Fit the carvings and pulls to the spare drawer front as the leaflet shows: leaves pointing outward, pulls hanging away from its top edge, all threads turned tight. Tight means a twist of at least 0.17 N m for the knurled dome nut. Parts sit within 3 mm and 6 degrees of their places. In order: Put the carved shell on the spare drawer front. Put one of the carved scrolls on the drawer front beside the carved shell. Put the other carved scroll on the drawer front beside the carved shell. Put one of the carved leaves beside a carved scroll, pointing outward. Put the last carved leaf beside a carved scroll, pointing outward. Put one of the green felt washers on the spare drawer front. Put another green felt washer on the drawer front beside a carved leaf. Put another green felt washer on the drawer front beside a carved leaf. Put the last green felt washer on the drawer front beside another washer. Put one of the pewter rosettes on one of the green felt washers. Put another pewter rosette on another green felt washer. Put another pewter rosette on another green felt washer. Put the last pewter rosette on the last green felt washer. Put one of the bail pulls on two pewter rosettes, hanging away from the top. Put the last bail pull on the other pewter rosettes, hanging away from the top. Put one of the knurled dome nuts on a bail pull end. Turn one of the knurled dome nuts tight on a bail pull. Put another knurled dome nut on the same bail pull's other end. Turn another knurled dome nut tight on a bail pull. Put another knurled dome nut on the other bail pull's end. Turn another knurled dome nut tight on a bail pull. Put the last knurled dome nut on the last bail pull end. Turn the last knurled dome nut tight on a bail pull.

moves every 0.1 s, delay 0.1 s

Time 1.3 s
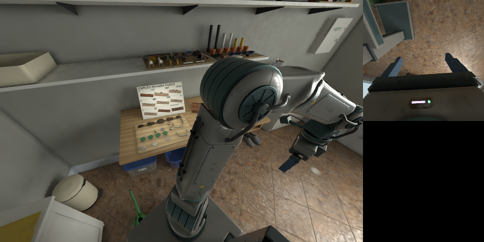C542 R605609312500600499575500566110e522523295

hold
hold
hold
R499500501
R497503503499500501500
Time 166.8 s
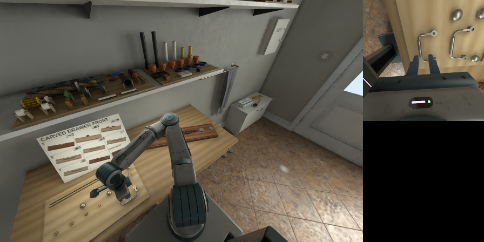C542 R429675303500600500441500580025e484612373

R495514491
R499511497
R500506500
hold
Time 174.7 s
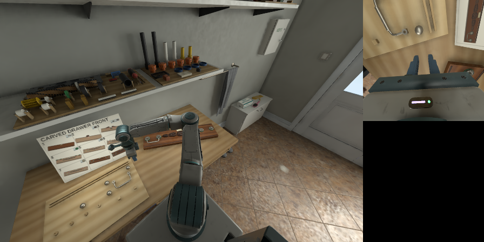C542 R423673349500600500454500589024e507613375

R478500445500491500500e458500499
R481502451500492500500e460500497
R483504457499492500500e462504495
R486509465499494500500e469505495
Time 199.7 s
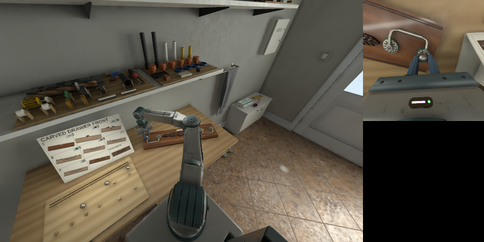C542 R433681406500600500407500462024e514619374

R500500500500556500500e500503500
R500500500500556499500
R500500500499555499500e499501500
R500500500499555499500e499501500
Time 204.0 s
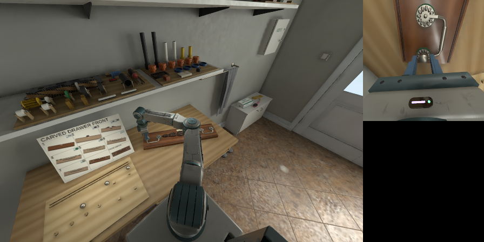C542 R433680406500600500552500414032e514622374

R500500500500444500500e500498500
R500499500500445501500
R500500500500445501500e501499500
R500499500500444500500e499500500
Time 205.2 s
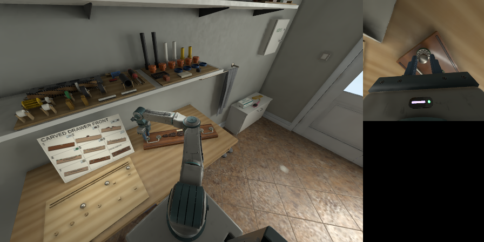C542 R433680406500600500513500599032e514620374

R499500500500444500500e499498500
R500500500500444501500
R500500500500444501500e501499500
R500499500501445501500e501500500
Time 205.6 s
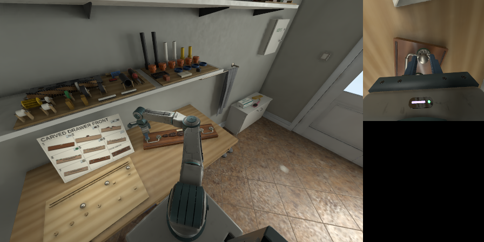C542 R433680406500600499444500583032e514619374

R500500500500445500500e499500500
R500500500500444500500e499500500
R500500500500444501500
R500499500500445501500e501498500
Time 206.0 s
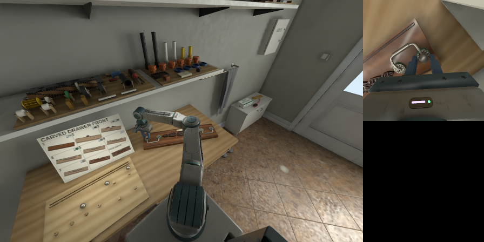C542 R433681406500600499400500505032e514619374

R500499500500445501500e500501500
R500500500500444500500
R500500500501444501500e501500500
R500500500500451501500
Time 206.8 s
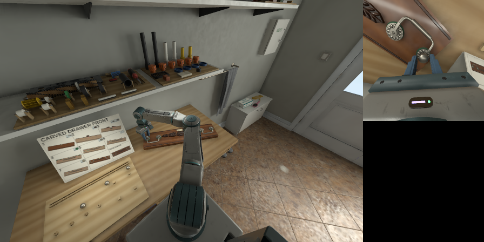C542 R433680406500600500448500415032e514618374

R500500500500500500478
hold
hold
hold
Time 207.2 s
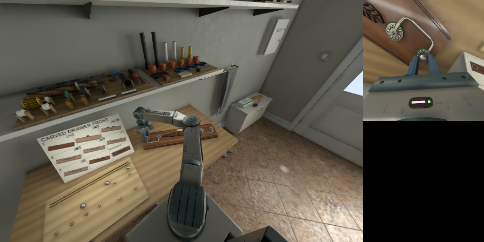C542 R433680406500600500448500415024e514618374

R500500500500501500500
R500500500500517500500e500502500
R500500500500539500500e500503500
R500500500500552499500
R500500500500555499500e499501500
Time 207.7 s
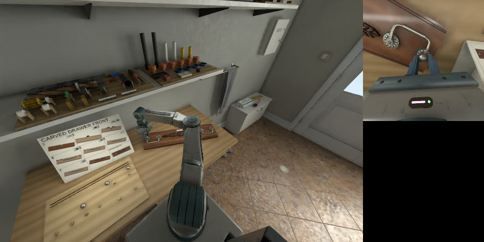C542 R432681406500600500415499448024e514619374

R500500500500555499500
R500500500500555499500e499503500
R500500500500556499500
R500500500500556499500e499502500
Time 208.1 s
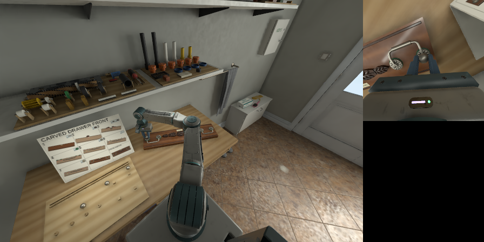C542 R433681406499600500404499527024e514620374

R500500500500555499500
R499499500499555499500e498502500
R499499500499556499500
R499499500500556499500e499500500
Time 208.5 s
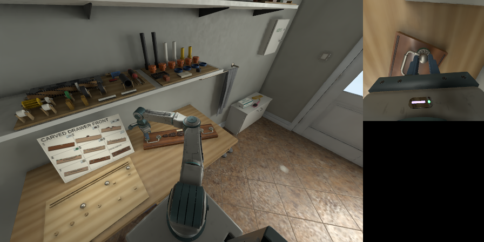C542 R433681406500600500454500589024e514620374

R499499500500556499500e499501500
R499499500500556500500e500502500
R499499500500555500500e499503500
R499499501500555500500
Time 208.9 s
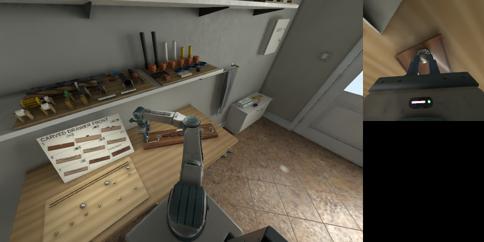C542 R433680406500600500534500594024e514620374

R499499501500556500500e499502500
R499499501500556500500
R499499501500556500500e500501500
R499499501500556500500e500502500
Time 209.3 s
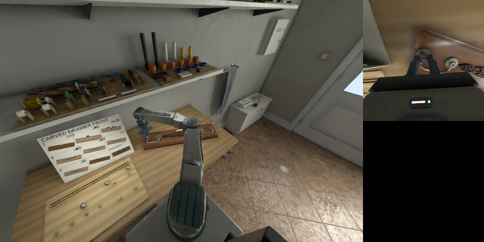C542 R433681406500600500592500539024e514621374

R499499501500556500500e500502500
R499499501500555499500e498503500
R500499501500555499500
R500499501500556499500e499502500
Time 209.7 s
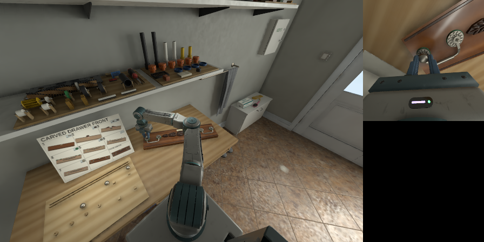C542 R433681406500600499591500460024e514621374

R500499501501556499500
R500499501500556499500e499502500
R500499501500556499500
R500499501500555499500e498504500
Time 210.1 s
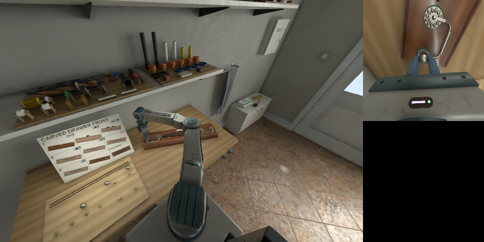C542 R433680406500600500532500405024e514622374

R500499500500539500500
R500499500500517500500
hold
hold
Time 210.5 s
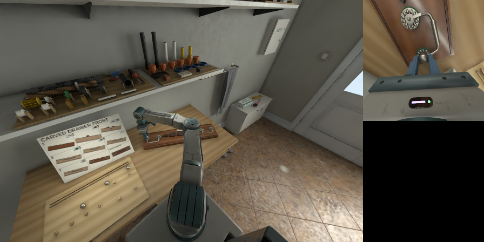C542 R433680406500600500497500400024e514623374

R500499500500500500500
hold
R500499500500500500510
R500499500500500500508
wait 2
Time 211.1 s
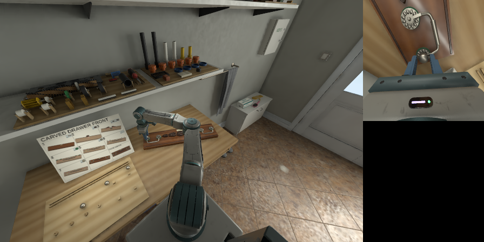C542 R432680406500600500497500400032e514623374

R500500500500498500500
R500500500500482500500
R500500500500460500500e500498500
R500500500500448500500
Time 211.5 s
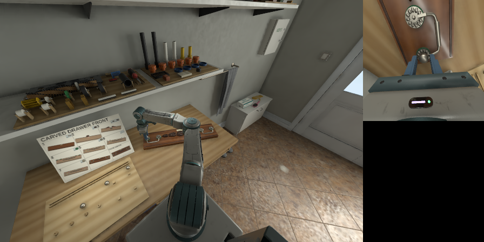C542 R433680406500600500526500403032e514622374

R500500500500445501500e501498500
R500500500500444501500e501499500
R500500500500444500500e499500500
R500499500500444500500
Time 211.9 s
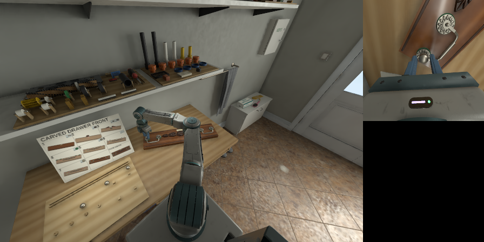C542 R433680406500600500588500453032e514621374

R500500500500445501500e501498500
R501500500500445501500e501500500
R500500500500444500500e499501500
R500500500500444500500
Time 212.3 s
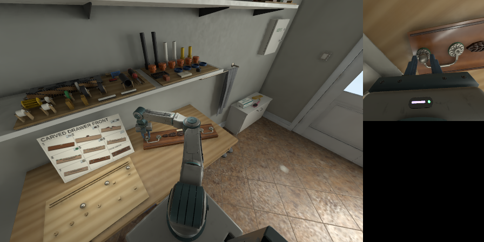C542 R433680406500600500595500533032e514621374

R500500500500445500500e500497500
R500499500500445500500e499500500
R500500500500444501500
R500500500500444501500e501497500
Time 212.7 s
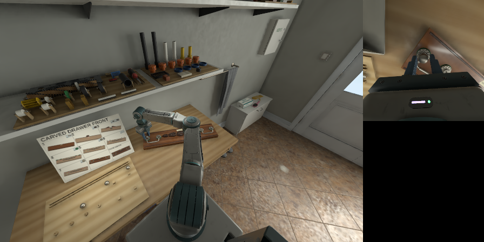C542 R432680406500600500540500591032e514620374

R501500500500444500500e500498500
R500500500500445500500e499500500
R499500500500445501500
R500500500500444501500e500500500
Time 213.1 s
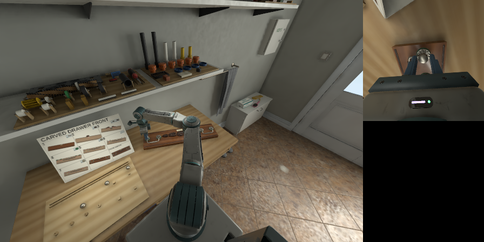C542 R433681406500600499461501592032e514619374

R500499500501444501500
R500500500501445501500e501500500
R500500500500445500500
R500500500500444500500e499501500
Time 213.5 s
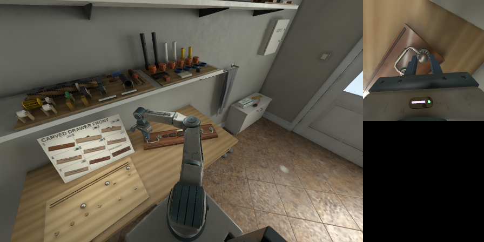C542 R433681406500600500406500534032e514619374

R500499500500444501500
R500500500500445501500e501499500
R500499500501445500500e500499500
R500500499500444500500
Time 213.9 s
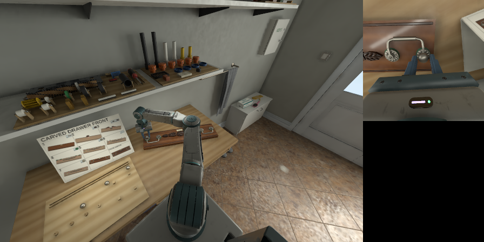C542 R433680406500600500411500454032e514618374

R500500500500445501500
R500501500500463501500e500503500
R500500500500485500500
hold
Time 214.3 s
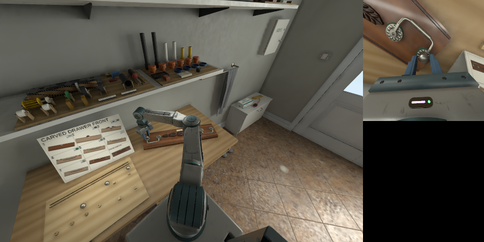C542 R432681406500600500448500415032e514619374

hold
R500499500500500500478
hold
hold
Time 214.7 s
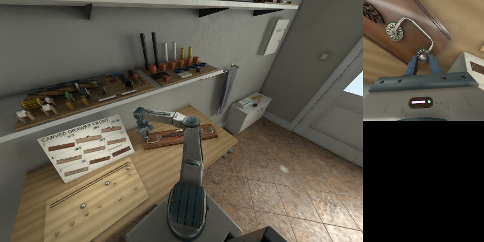C542 R433681406500600500448500415024e514619374

hold
R500500500500502500500
R500500500500519500500
R500500500500540500500e501500500
R500500500500552500500e501502500
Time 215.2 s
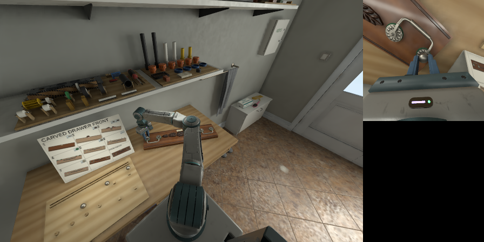C542 R432681406500600500433500426023e514619374

R500500500500555499500e499503500
R500500500500556499500
R500500500500556499500e499500500
R499500500500556499500e498504500
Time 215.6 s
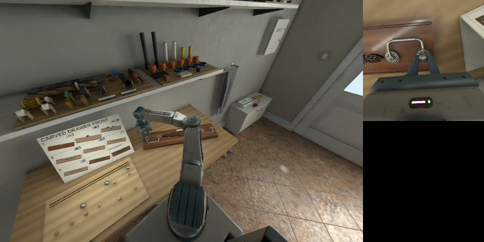C542 R433680406500600500400500498023e514618374

R499500500500556499500
R499500500500555499500e499499500
R499500500500555500500e500503500
R499500500500556500500
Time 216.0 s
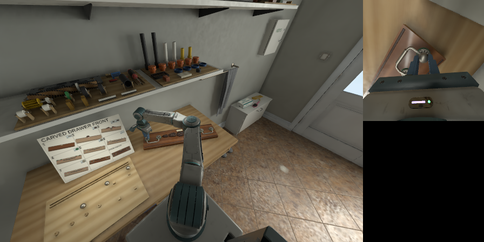C542 R433680406500600500431500572023e514619374

R499500500500556500500e499502500
R499500500500555500500
R499500501499555500500e499503500
R499500501499556500500
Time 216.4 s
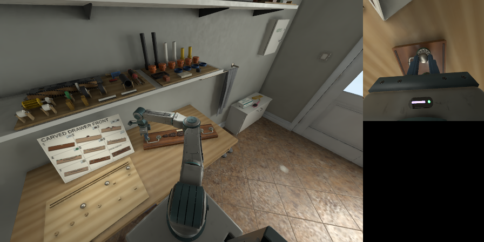C542 R433681406500600500505500600023e514620374

R499500501500556500500e500501500
R499500501500556500500e500503500
R499499501500556500500e500503500
R499499501500556499500e498503500
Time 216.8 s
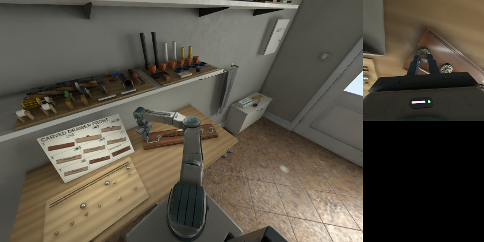C542 R433680406500600499577501564023e514620374

R499499501500555499500
R499499501501555500500e501499500
R499499501501556500500e501501500
R499499501500556499500e498503500
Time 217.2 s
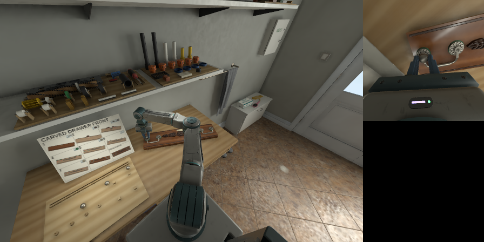C542 R433681406500600499600500498023e514621374

R499499501500556499500
R499499501500556500500e500501500
R500499501500556500500e500505500
R500499501500555500500
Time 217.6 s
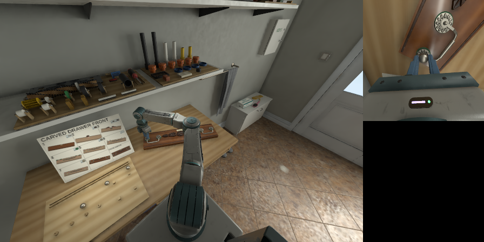C542 R433680406500600499558500418023e514622374

R500499501500554499500e498503500
R500499501500537499500
R500499501500516500500
hold
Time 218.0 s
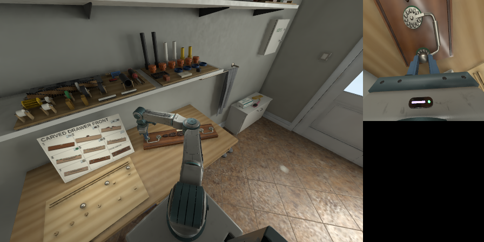C542 R433681406500600499498499400023e514623374

hold
hold
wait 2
R500499500500499500510
R500499500500499500509
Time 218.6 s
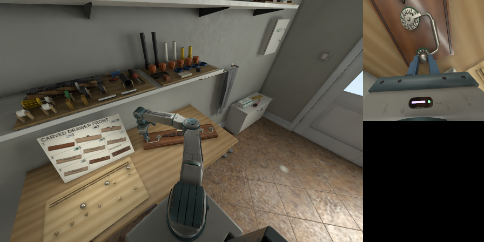C542 R433681406500600499497499400029e514623374

hold
R500500500
R500500500500490500500
R500500500500469500500e500499500
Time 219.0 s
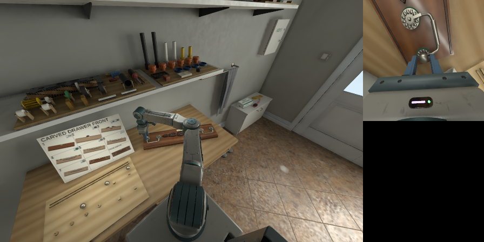C542 R433680406500600499503499400032e514623374

R500500500500452501500
R500500500500446501500e501498500
R500500500501445501500
R500500500500445501500e500500500
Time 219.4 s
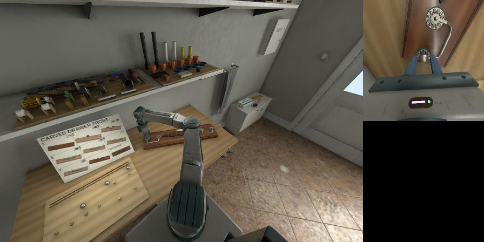C542 R432680406500600500570500429032e514621374

R500500500500445500500
R500500500500445500500e499500500
R500499500500445500500
R500500500500445501500e501499500
